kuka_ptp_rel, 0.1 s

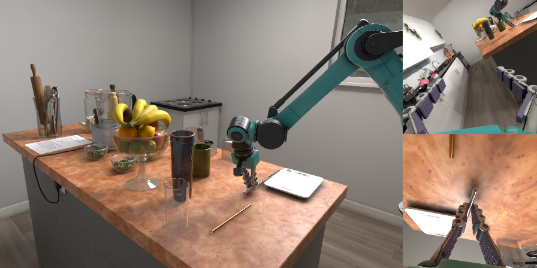R joints 68 42 140 -25 98 108, 125 -692 31, -44 -2 -90, 4 -100 0, 9. L joints 12 57 154 86 97 68, 581 34 128, 8 -99 -7, -93 -5 -36, 116. Torso joints 272. Camera 926 -240 463, -73 -64 -26, -67 75 3

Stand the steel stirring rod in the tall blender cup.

R: PTP_REL {A1 1.53, A2 -3.35, A3 -3.03, A4 3.49, A5 -1.58, A6 -1.18}
R: GRIP(5.0)
